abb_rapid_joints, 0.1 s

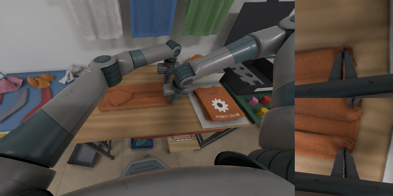R joints 106 44 -123 136 -112 69 -81, 482 -216 18, 23 -2 -97, -5 -100 1, 4. L joints 83 -17 -89 54 80 -87 -113, 630 -226 17, 6 -1 -100, -6 -100 1, 6. Torso joints 599. Base. Camera 128 -15 537, 60 -10 -79, -17 -99 0
T_ROB_R: MoveAbsJ [106.2,43.9,-122.9,136.3,-112.2,68.9,-81.4], vmax, fine, tool0;
T_ROB_R: g_MoveTo 4.3;
T_ROB_L: MoveAbsJ [83.3,-16.6,-88.6,54.0,79.8,-87.0,-112.7], vmax, fine, tool0;
T_ROB_L: g_MoveTo 5.6;
Set_torso [598.6];
Set_base [0.0,0.0,0.0];

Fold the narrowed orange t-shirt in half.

T_ROB_R: MoveAbsJ [105.7,43.7,-123.0,136.1,-112.6,68.8,-81.1], vmax, fine, tool0;
T_ROB_R: g_MoveTo 6.6;
T_ROB_L: MoveAbsJ [83.1,-16.7,-88.9,53.5,79.6,-87.1,-113.0], vmax, fine, tool0;
T_ROB_L: g_MoveTo 6.5;
Set_base [-0.1,0.1,0.0];
